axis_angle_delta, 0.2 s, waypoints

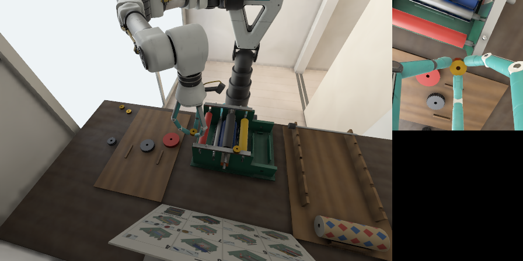R 636 -151 170, 1 0 -100, 98 -18 1, 20, tips 0 -16 199, 15 8 199, -14 9 199. Base. Camera 1005 -40 644, -61 -17 -77, -22 97 -4

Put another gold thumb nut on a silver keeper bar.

position: 2.5 4.7 0.9; rotation: 0.00 -0.03 1.00 16.2; gripper: 0.6; thumb: 0.0 0.8 -0.2; index: -1.3 -0.7 -0.4; middle: 1.2 -0.7 -0.4
base: 0.0 0.0 0.0
